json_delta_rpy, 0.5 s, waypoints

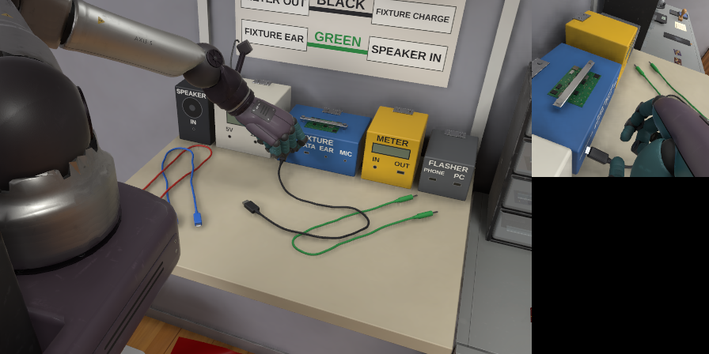R 610 -92 57, 37 -6 -93, -14 -99 1, 10, tips 18 29 107, 18 65 108, 6 43 74, -9 40 66, -21 39 59. Base. Camera -256 -306 579, 80 23 -55, 28 -96 1

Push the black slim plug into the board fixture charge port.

{"arm": {"position": {"x": 19.2, "y": -0.4, "z": -33.3}, "rotation": {"roll": -2.3, "pitch": 0.5, "yaw": 0.0}, "grip": 0.12, "thumb": {"thumb_x": 0.0, "thumb_y": -1.2, "thumb_z": 0.0}, "index": {"index_x": 0.0, "index_y": 0.6, "index_z": 0.0}, "middle": {"middle_x": 0.0, "middle_y": 0.1, "middle_z": 0.2}, "ring": {"ring_x": 0.0, "ring_y": -0.6, "ring_z": -0.1}, "little": {"little_x": -0.3, "little_y": 0.6, "little_z": -0.7}}}
